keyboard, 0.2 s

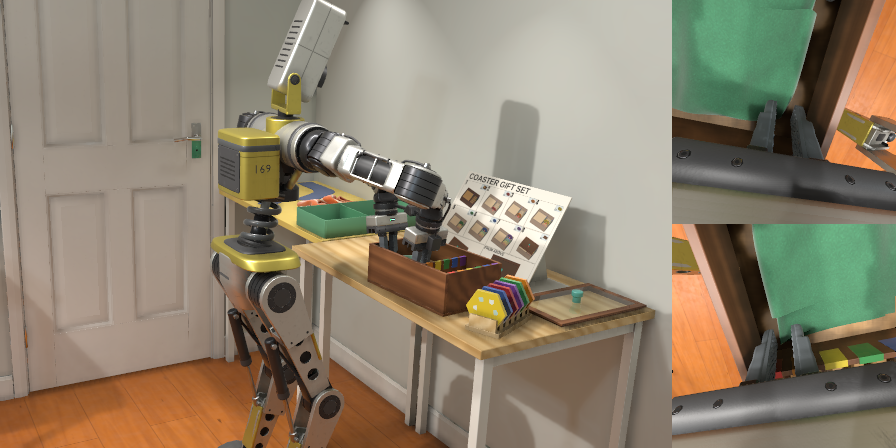R 241 610 1921, -11 98 16, 82 0 57, 18. L 171 610 2021, 11 98 -18, -82 -1 -58, 18. Base. Camera 686, 1 25 97, 100 -4 0

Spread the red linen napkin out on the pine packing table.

R> d2 w1 z4 L> d2 r1 z5
